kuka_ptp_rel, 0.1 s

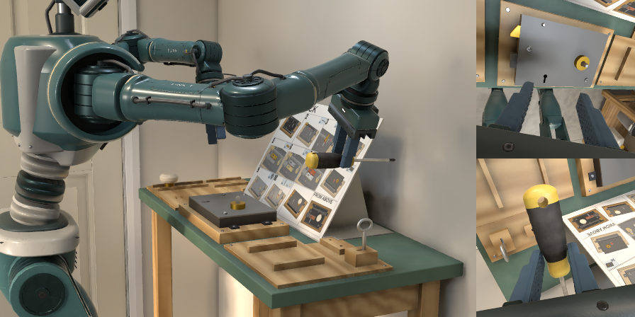R joints 87 58 -76 82 -73 93 27, 508 -302 203, 0 38 -93, 2 93 38, 29. L joints 101 45 -94 117 -73 70 70, 390 80 190, -1 -36 -93, -1 -93 36, 52. Torso joints 430. Base. Camera -223 -1514 477, 38 90 -20, 92 -39 0

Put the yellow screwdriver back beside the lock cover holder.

R: PTP_REL {A1 -0.10, A2 -2.07, A3 -0.24, A4 -3.14, A5 -2.05, A6 0.69, A7 -9.24}
R: GRIP(13.5)
L: PTP_REL {A1 -0.18, A2 3.28, A3 -0.80, A4 1.37, A5 -1.31, A6 1.70, A7 -1.72}
